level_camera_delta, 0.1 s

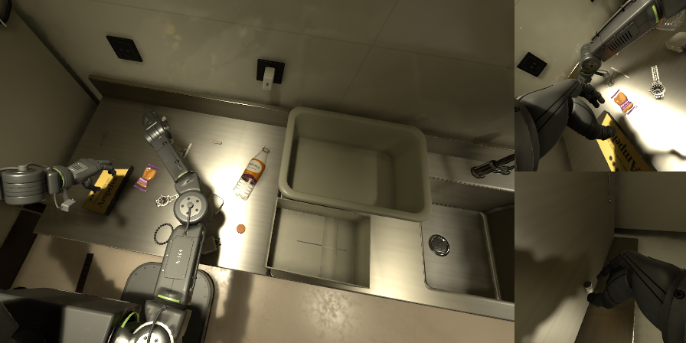R -344 836 553, 23 69 69, -95 0 31, 17, tips 13 19 105, 13 60 106, 5 36 63, -8 34 56, -18 33 50. L -421 704 253, 0 100 0, -49 0 -87, 44, tips 12 -11 105, 20 -67 105, 5 -67 105, -9 -34 56, -18 -33 50. Base. Camera 1666, 4 92 38, 100 -5 0

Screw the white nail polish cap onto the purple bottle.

R503516514501499500500t500500500i500500500m500500500r500500500l501500500 L500500500500500500501t500500500i500500500m500500500r500500500l500500500 B500500500
